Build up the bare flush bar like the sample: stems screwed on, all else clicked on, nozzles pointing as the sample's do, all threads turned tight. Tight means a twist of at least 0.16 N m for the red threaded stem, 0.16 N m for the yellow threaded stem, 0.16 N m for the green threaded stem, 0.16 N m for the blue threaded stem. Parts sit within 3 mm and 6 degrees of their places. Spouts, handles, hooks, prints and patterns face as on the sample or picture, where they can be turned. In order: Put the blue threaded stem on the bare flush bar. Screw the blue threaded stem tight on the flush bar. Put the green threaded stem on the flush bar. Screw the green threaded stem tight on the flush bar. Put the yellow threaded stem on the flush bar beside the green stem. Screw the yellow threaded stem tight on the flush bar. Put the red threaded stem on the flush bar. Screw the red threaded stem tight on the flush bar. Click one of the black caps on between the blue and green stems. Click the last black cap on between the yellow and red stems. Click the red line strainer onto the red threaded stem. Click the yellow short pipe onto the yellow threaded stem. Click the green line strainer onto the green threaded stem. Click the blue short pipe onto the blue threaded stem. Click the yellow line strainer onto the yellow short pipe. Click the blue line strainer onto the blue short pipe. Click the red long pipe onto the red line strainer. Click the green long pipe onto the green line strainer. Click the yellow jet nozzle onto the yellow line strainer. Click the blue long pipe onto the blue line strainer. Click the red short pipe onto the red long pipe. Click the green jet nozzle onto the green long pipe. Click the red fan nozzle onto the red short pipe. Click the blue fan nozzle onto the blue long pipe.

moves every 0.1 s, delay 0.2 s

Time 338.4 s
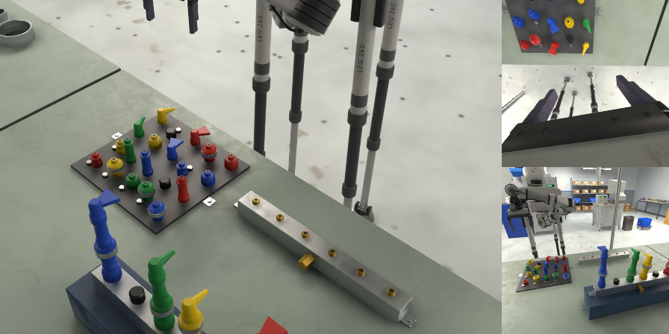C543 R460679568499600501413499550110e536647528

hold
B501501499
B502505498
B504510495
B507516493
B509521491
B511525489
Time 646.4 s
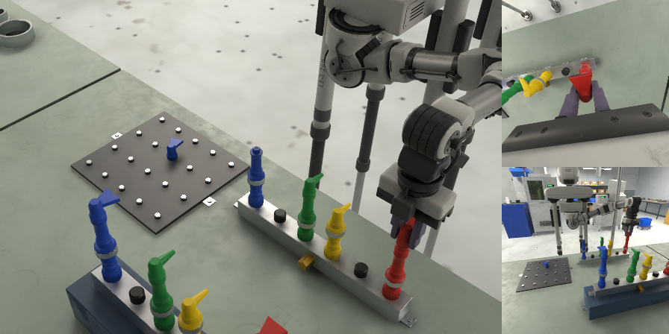C543 R570696419500600500573500431024e625658487

hold
R500495500
R500485500
R499473501
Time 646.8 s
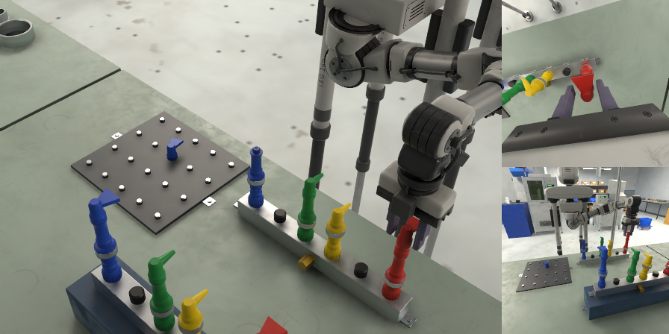C543 R570695419500600500573500431040e625658487

R498463501500499500500
R494462505500498500500e490488497
R487467511e492495495
R480477519500497500500e494500494
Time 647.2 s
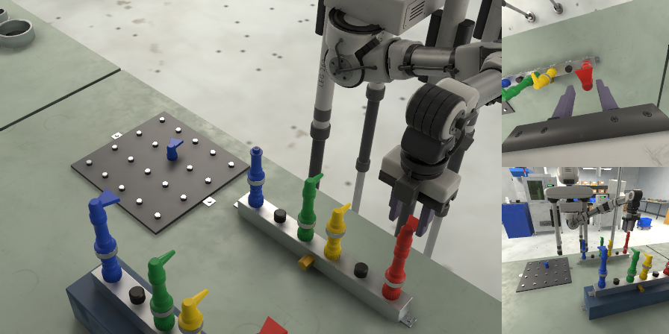C543 R570685420500600500573501432040e622653487

R472485526500497499500e495499497
R466494532500497500500e496498498
R463500535500496500500e496500496
R462506536500496500500e495500495
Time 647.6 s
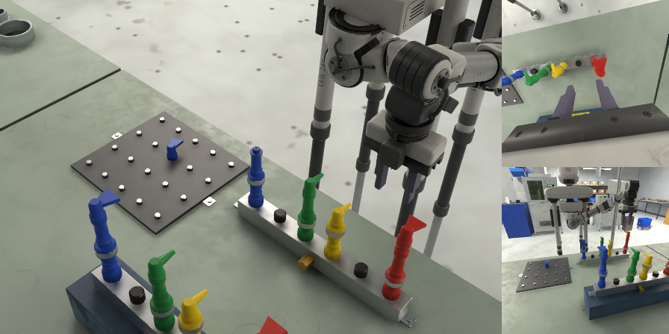C543 R563674425500600500575500434040e620652485

R461510536500496500500
R461512537500496500500e491501492
R462513536501496501500e489502490
R462514535501497501500e486498491
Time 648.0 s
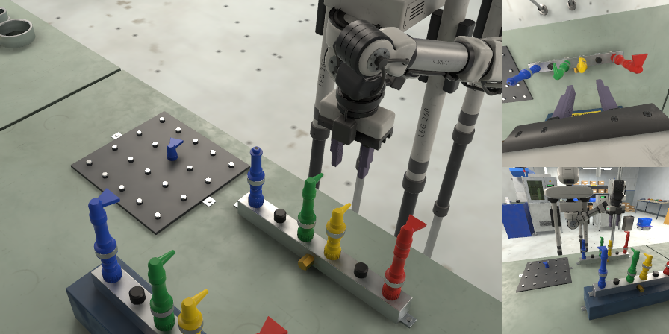C543 R545676442500600499579499439040e617651484

R462514536500497500500e483495491
R462514536500496500500e480498487
R462514536500496501500e477496487
R462515535500496501500
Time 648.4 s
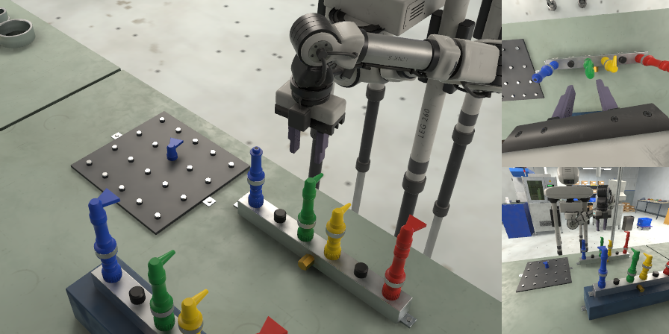C543 R531681456500600500582500443040e611650480

R462514536500496501500e470498485
R462514536501496500500e464504481
R462514535501496500500e461502483
R462514536500496501500e457506483
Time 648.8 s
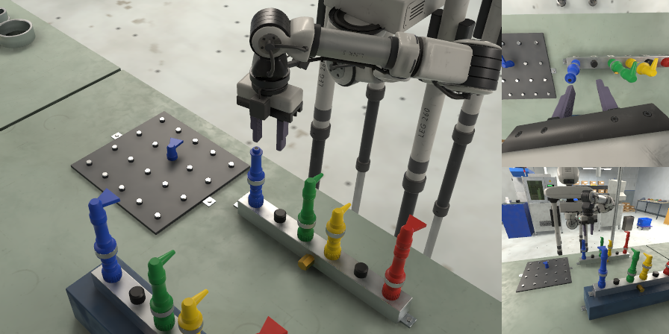C543 R514687471500600499585499448040e600648474

R462514536500496501500e454506485
R462515535500497501500e450511485
R462515535500497500500e449507490
R462516536500496500500e447509493
